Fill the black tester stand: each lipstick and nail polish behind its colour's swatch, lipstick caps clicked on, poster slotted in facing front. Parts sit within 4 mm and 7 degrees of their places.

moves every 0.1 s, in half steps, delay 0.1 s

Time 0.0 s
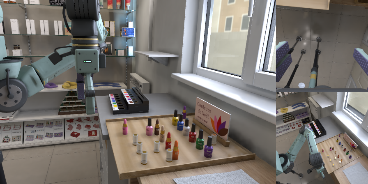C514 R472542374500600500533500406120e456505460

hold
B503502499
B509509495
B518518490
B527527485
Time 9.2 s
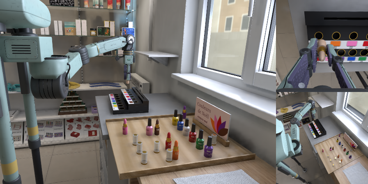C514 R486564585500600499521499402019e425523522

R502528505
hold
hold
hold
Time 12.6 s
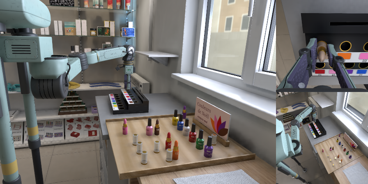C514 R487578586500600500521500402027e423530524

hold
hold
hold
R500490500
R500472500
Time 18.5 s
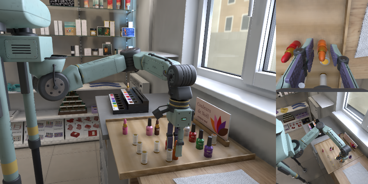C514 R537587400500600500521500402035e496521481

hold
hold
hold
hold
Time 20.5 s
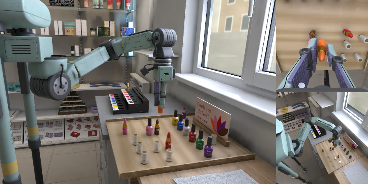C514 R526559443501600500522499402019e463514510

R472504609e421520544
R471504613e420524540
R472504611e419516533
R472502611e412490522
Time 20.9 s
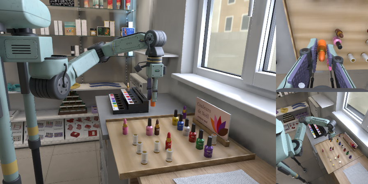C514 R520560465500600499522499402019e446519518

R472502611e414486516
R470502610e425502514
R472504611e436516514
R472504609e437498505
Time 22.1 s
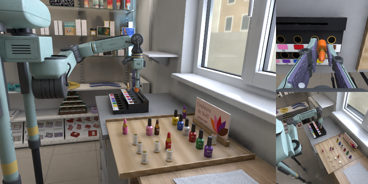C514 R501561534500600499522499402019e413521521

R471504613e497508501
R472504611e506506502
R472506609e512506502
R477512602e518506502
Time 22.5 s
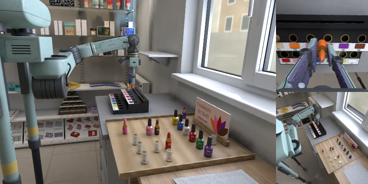C514 R494562557500600499522499402019e414522522

R482528583
R488542559
R495544532
R500536511
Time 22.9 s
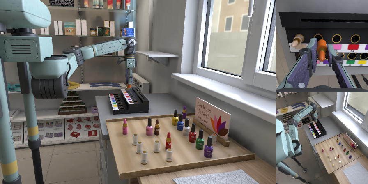C514 R490568572500600499522499403019e417526523

R503518499
hold
hold
hold
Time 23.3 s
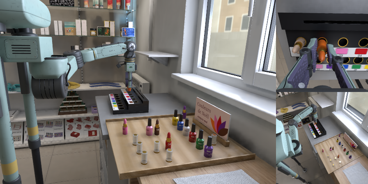C514 R490572573500600500522500402019e416528523

R500504500
R498508499
R498512499
R500512500
R500512500
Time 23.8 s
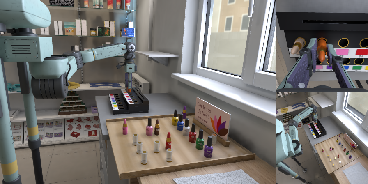C514 R490574572500600500522500402019e416529523

R500512500
R500512500
R500510500
R500510500
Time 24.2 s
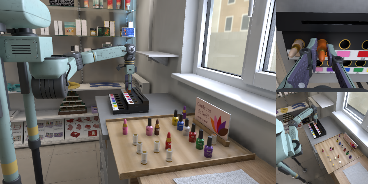C514 R490576572500600500522500402019e416530523

R500510500
R500510500
R500508500e498496499
hold
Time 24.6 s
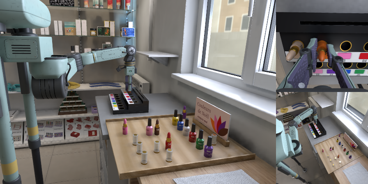C514 R490578572500600500522500402019e415531524

hold
R500504500500500500516
hold
hold
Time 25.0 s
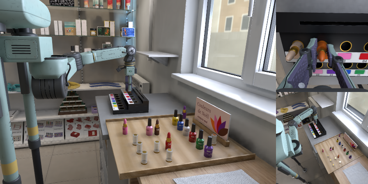C514 R490579572500600500522500402022e415530523

hold
hold
hold
R500496500
R500480500
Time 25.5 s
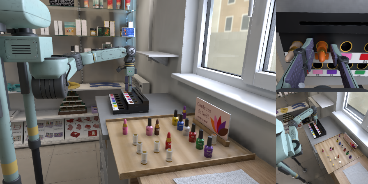C514 R490579572500600500522500402035e415530523

R500460500
R501430498
R500410489
R501410460e493450489
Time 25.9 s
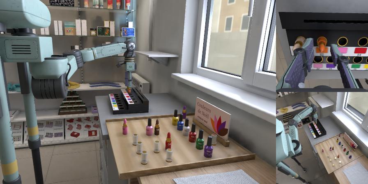C514 R490566572500600500522500402035e417525523

R501426426e474456489
R499456400e459472490
R499482389e453476488
R499500383e455468484
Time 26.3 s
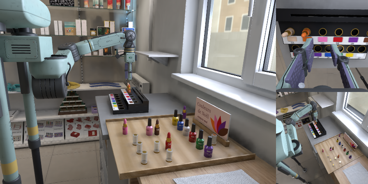C514 R490556556500600501522501402035e412519521

R499508381e465472486
R498512379e470486489
R500512379e481492493
R500510379e487494495
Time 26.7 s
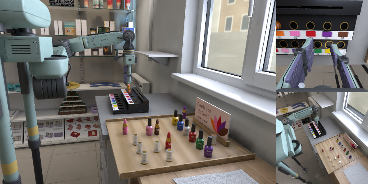C514 R491557529500600501522501402035e402513517

R501510377e493492495
R500512379e504502501
R499512381e513506505
R500510379e522498504
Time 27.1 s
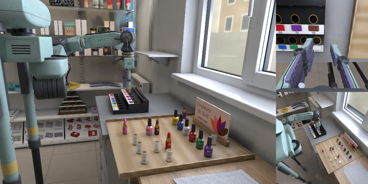C514 R491559504500600501522501403035e403512517

R500510379e525486500
R499510381e533478497
R500512379e545482499
R500512379e558490503
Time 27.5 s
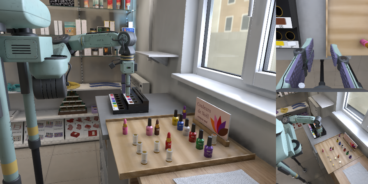C514 R491561479500600501522501403035e410508517

R500512379e576506508
R500512379e589510506
R501518384e601516503
R500528403e595522501
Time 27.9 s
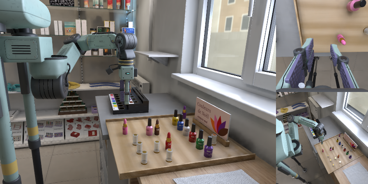C514 R491564455500600501522501402035e427509518

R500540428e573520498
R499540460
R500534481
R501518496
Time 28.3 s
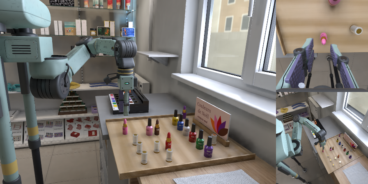C514 R492571445500600501522501403035e437511517

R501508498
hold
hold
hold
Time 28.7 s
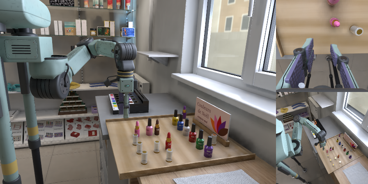C514 R492572445500600500522500402035e438512518

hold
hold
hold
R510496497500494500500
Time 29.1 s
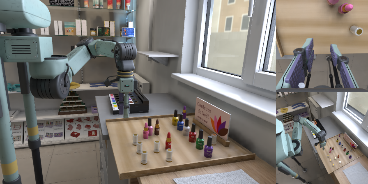C514 R492572445500600500522500402035e438512518

R522490493500486500500
R537484485500478500500e538492488
R545480482500470500500e553504487
R552478478500464500500e555494481
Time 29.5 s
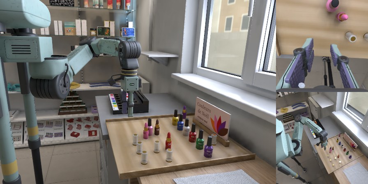C514 R498569442500600500536500407035e445511516

R554482479500462500500e556496479
R550498479500464500500e555512483
R542514483500470500500e547518487
R527526490501482498500
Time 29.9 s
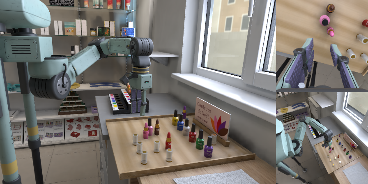C514 R507568439499600500556500417035e454511513

R512526496
R501518498
hold
R500500500500500500500
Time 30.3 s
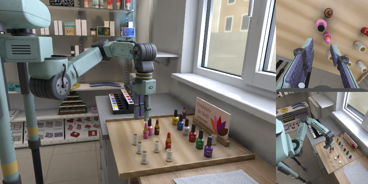C514 R510572438500600500561500421035e458514512

hold
hold
R502500501500496500500
R503498499500490500500
R505496498500480500500
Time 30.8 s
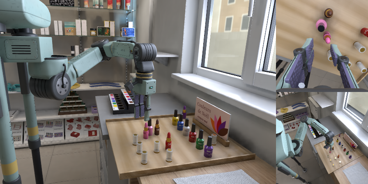C514 R510572438500600500563500423035e458513512

R506494496500474500500
R508492496500468500500e508500496
R508490496500464500500e513514500
R510492497500464500500
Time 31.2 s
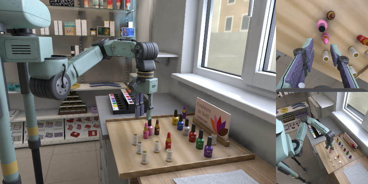C514 R512570437500600500579500438035e460513511

R508496496500466500500
R508500496500470500500
R506504496500476500500
R505510498500482500500
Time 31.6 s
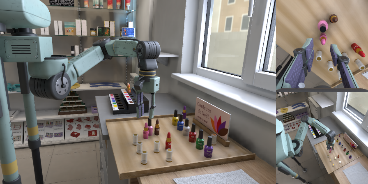C514 R513570436500600500590500457035e461512510

R503514499500488500500
R500512500
hold
R500500500
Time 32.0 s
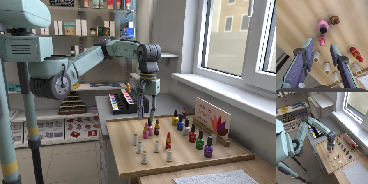C514 R513572436500600500592500462035e461512510

hold
R500502500
R500512500
R500526500
R500540500
R500550500
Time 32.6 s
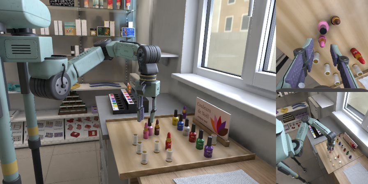C514 R514576436500600500592500461035e462514510

R500546500
R500540500e503512503
R500528500
R500520500
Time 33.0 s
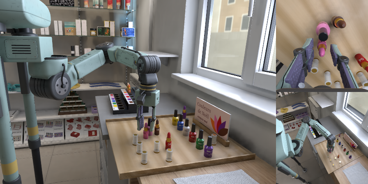C514 R513585436499600500592501462035e463517511

hold
hold
hold
R500500500500500500479
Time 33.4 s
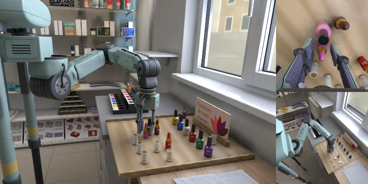C514 R513587436500600500592500461035e463518511

hold
hold
hold
hold
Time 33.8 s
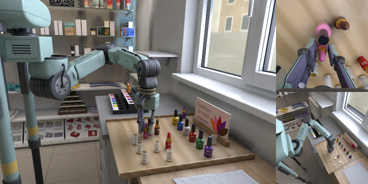C514 R513587436500600500592500461020e463518511

hold
hold
hold
R500490500
R500474500
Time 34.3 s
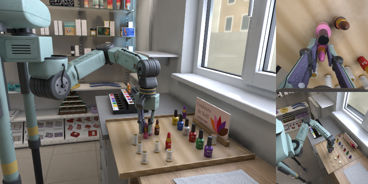C514 R513587436500600500592500461019e463518511

R499450502
R500426500
R499410510500502500500e477462498
R497406527500506500500e465464505
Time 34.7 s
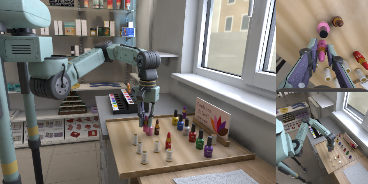C514 R513575436500600500592500461019e460512510

R492420552500512500500
R488442583499518502500
R485470603499522502500
R483490609500524500500
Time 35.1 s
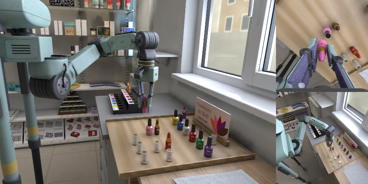C514 R511560449500600499588500452019e448513516

R482500610502524501500e427536532
R484504611502524501500e421514521
R484504613502526501500e417500513
R484504613502526501500e425502510
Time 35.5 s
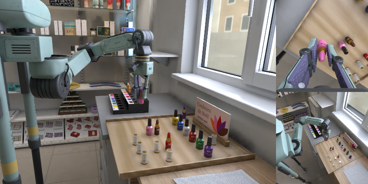C514 R508559472500600499578499438019e431517520

R482504610502524501500e431494503
R482506612502524501500e435500503
R482504612502524501500e446506502
R484506611500524500500e450496497
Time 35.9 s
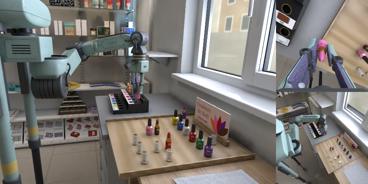C514 R504560495500600499566500425019e418518521

R484504611500526500500e459494496
R484504613503526499500e466506499
R485504609503524499500e480520503
R483506609502524501500e487514502
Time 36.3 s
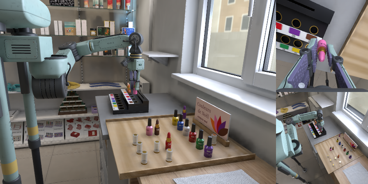C514 R500561518500600499551499414019e411520521

R483504609502524501500e489490496
R484504613503526499500e493486495
R485506609503524499500e502500501
R485512609502524501500e511514504
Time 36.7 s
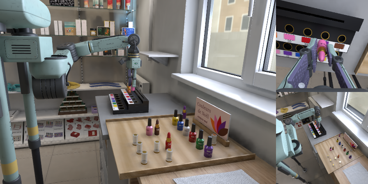C514 R496562541500600499535499406019e410519521

R488522595502522501500e514522507
R492538571503516499500e510526508
R496544541503510499500e502522505
R498542518
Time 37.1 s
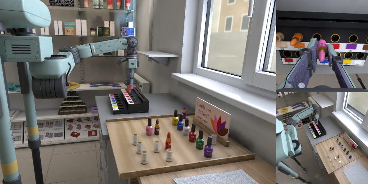C514 R493567558500600499523499403019e412524522

R501526503
hold
hold
R500500500
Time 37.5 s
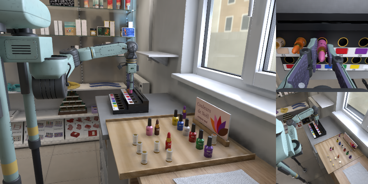C514 R493572559500600500521500402019e412525522

hold
R500502500
R500506500
R500510500
R500510500
R500510500
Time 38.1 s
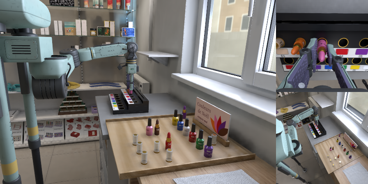C514 R493573559500600500521500402019e412526522

R500512500
R500512500
R500512500
R500510500
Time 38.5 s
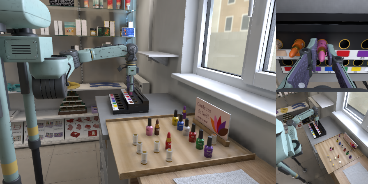C514 R493575559500600500522500402019e412527523

R500510500
R500510500
R500510500
hold
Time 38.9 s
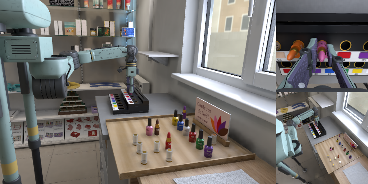C514 R493578559500600500522500402019e411529523

R500502500
hold
hold
R500502500500500500516
hold
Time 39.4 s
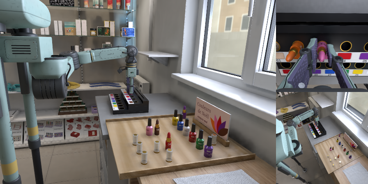C514 R493578559500600500522500402020e411529523

hold
hold
hold
hold
